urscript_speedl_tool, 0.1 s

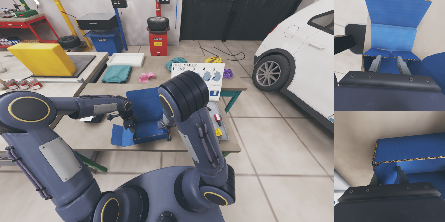R -9 666 407, -10 90 42, -98 -1 -21, 41. L -219 625 367, 1 100 -4, -21 4 98, 45. Base. Camera 1589, 0 78 63, 100 0 0

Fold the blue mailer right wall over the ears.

speedl(in_tool([0.014, -0.029, 0.016, -0.02, -0.20, 0.07]), a=5) # right
rq_move(183) # right
speedl(in_tool([0.000, 0.000, 0.000, 0.00, 0.00, 0.00]), a=5) # left
rq_move(144) # left
set_base([0.000, 0.000, 0.00])
